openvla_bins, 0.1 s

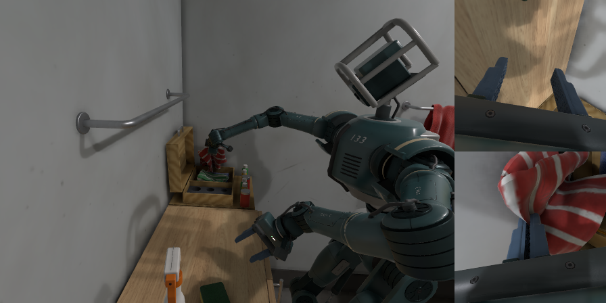R -82 -16 1439, -14 24 96, -16 95 -26, 3. L 56 276 747, -69 55 47, -61 -79 4, 58. Base. Camera 585, 3 -95 -30

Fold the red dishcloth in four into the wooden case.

128 132 129 129 128 128 0 128 128 128 128 128 128 135 128 128 128
